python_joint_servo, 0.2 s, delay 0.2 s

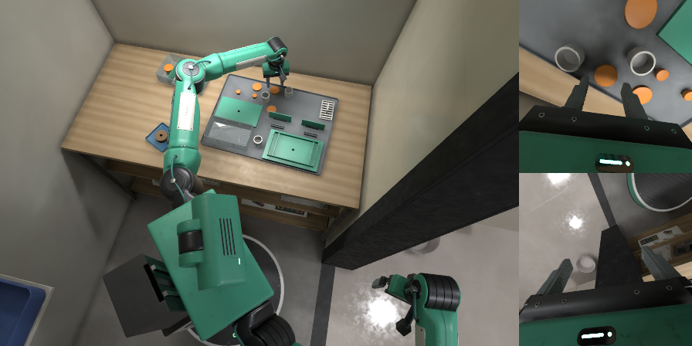R joints 139 67 -115 120 -64 99 -161, 434 -335 1092, 0 0 -100, -53 85 0, 110. L joints 99 62 -113 66 -80 78 -112, 643 596 859, 1 0 -100, -91 42 -1, 51. Torso joints 550. Base. Camera 111 -166 2014, 19 34 -92, 85 -52 -1
right.servo_j([2.421, 1.162, -2.005, 2.103, -1.115, 1.721, -2.801])
right.gripper.move(0.110)
left.servo_j([1.734, 1.074, -1.965, 1.151, -1.392, 1.366, -1.957])
left.gripper.move(0.051)
torso.move(0.550)
base.move(0.000, 0.000, 0.000)

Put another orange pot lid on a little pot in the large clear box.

left.servo_j([1.672, 1.066, -1.964, 1.139, -1.392, 1.308, -1.960])
